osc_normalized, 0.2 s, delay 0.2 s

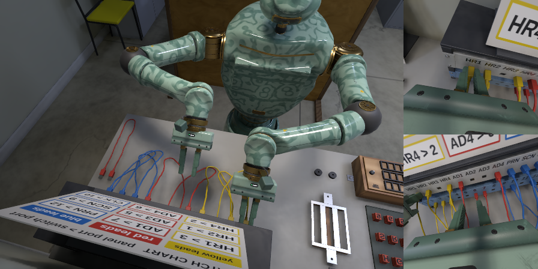R 622 -200 190, 76 0 -65, -1 -100 -2, 27. L 716 -16 158, 77 0 -63, -1 -100 0, 14. Base. Camera 902 -82 805, -55 -14 -82, -23 97 -2

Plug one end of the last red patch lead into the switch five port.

[0.000, 0.000, 0.000, 0.000, 0.000, 0.000, 0.51, 0.000, 0.000, 0.000, 0.000, 0.000, 0.000, 0.51, 0.000, 0.000, 0.000]
